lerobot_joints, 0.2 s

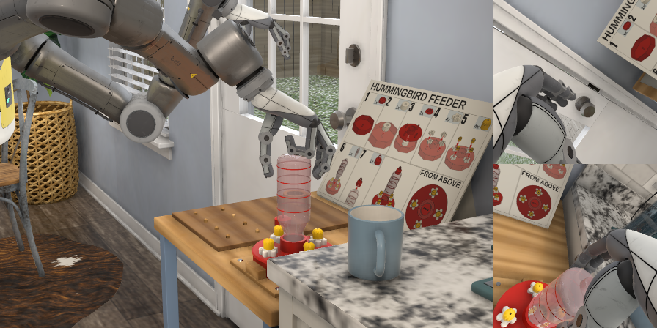R joints 86 84 -100 127 48 -60 91, 616 -353 187, -1 -1 -100, 97 -24 -1, 66, tips 12 10 134, 25 92 136, 7 92 135, -11 43 71. L joints 54 1 0 105 -17 -111 -2, 698 212 313, 18 26 -95, -98 3 -18, 104, tips 9 10 133, 25 -112 135, 6 -113 135, -11 -113 131. Torso joints 724. Base. Camera 279 -1519 508, 21 95 -25, 98 -22 -1
{"right_j1.pos": 86.0, "right_j2.pos": 84.4, "right_j3.pos": -100.2, "right_j4.pos": 126.9, "right_j5.pos": 48.4, "right_j6.pos": -60.3, "right_j7.pos": 91.0, "right_grip.pos": 63, "right_thumb_x.pos": 11.9, "right_thumb_y.pos": 9.9, "right_thumb_z.pos": 133.8, "right_index_x.pos": 25.5, "right_index_y.pos": 91.8, "right_index_z.pos": 135.5, "right_middle_x.pos": 7.1, "right_middle_y.pos": 91.6, "right_middle_z.pos": 135.3, "right_ring_x.pos": -10.8, "right_ring_y.pos": 43.2, "right_ring_z.pos": 70.9, "left_j1.pos": 54.3, "left_j2.pos": 1.1, "left_j3.pos": -0.4, "left_j4.pos": 105.2, "left_j5.pos": -16.6, "left_j6.pos": -111.3, "left_j7.pos": -1.8, "left_grip.pos": 100, "left_thumb_x.pos": 8.8, "left_thumb_y.pos": 9.9, "left_thumb_z.pos": 133.1, "left_index_x.pos": 24.9, "left_index_y.pos": -112.5, "left_index_z.pos": 134.8, "left_middle_x.pos": 6.5, "left_middle_y.pos": -112.6, "left_middle_z.pos": 135.3, "left_ring_x.pos": -11.4, "left_ring_y.pos": -113.2, "left_ring_z.pos": 131.3, "t1.pos": 724.2, "forward.pos": 0.0, "left.pos": 0.0, "turn_left.pos": 0.0}

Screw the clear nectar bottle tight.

{"right_j1.pos": 87.7, "right_j2.pos": 88.6, "right_j3.pos": -103.4, "right_j4.pos": 123.7, "right_j5.pos": 56.4, "right_j6.pos": -38.9, "right_j7.pos": 60.6, "right_grip.pos": 63, "right_thumb_x.pos": 11.6, "right_thumb_y.pos": 9.5, "right_thumb_z.pos": 134.2, "right_index_x.pos": 26.0, "right_index_y.pos": 92.0, "right_index_z.pos": 135.5, "right_middle_x.pos": 7.1, "right_middle_y.pos": 92.3, "right_middle_z.pos": 135.4, "right_ring_x.pos": -10.8, "right_ring_y.pos": 43.2, "right_ring_z.pos": 71.1, "left_j1.pos": 54.1, "left_j2.pos": 1.2, "left_j3.pos": -0.4, "left_j4.pos": 105.2, "left_j5.pos": -16.5, "left_j6.pos": -111.1, "left_j7.pos": -1.8, "left_grip.pos": 100, "left_thumb_x.pos": 8.8, "left_thumb_y.pos": 9.9, "left_thumb_z.pos": 133.1, "left_index_x.pos": 24.9, "left_index_y.pos": -112.5, "left_index_z.pos": 134.8, "left_middle_x.pos": 6.5, "left_middle_y.pos": -112.5, "left_middle_z.pos": 135.3, "left_ring_x.pos": -11.4, "left_ring_y.pos": -113.2, "left_ring_z.pos": 131.3, "t1.pos": 725.1, "forward.pos": 0.0, "left.pos": 0.1, "turn_left.pos": 0.0}
